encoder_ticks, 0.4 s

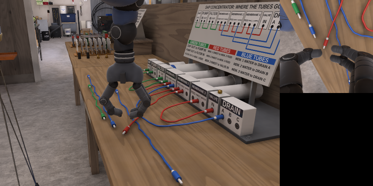R joints 85 95 -107 119 -70 -11 150, 431 -648 66, 1 0 -100, 79 -62 1, 22, tips 0 -23 158, 15 22 160, -15 22 160. Torso joints 829. Base. Camera 62 -1278 391, 53 79 -32, 83 -56 0
3016,3126,830,3400,1251,1927,3760,22,0,-23,158,15,22,160,-15,22,160,829,0,0,2048

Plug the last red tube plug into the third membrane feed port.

3034,3121,802,3395,1259,1924,3756,23,0,-24,159,15,23,160,-15,22,160,831,0,0,2048
